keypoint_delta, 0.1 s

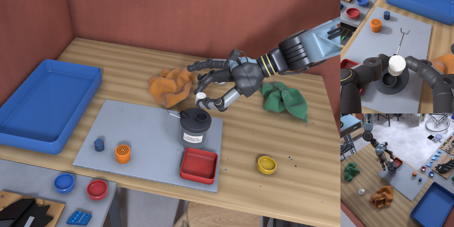R 125 555 655, -81 59 0, -8 -11 99, 23, tips 0 -25 175, 30 94 176, 0 22 177, -30 103 173. Camera 749, 4 69 72, 100 -6 0

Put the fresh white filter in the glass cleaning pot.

R511528495499499514502503485t500507498i500500500m500489496r500505496
